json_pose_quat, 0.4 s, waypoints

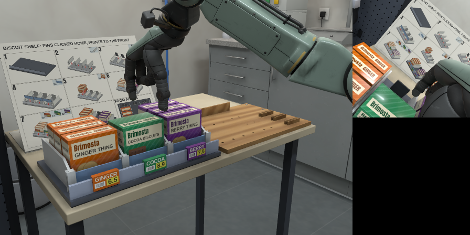R 451 436 963, 1 0 -100, 89 45 1, 60, tips 19 3 149, 20 110 150, 8 52 88, -13 48 79. Base. Camera -266 564 1151, 92 -25 -31, -26 -96 -1
{"arm": {"position": [0.451, 0.436, 0.963], "rotation": [0.005, 0.523, 0.852, 0.003], "gripper": 0.060, "thumb": [0.019, 0.003, 0.149], "index": [0.020, 0.110, 0.150], "middle": [0.008, 0.052, 0.088], "ring": [-0.013, 0.048, 0.079]}, "base": [0.000, 0.000, 0.000]}

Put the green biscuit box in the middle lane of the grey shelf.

{"arm": {"position": [0.428, 0.336, 1.002], "rotation": [0.002, 0.372, 0.928, 0.000], "gripper": 0.078, "thumb": [0.019, -0.010, 0.148], "index": [0.020, 0.121, 0.149], "middle": [0.008, 0.052, 0.089], "ring": [-0.013, 0.049, 0.079]}}
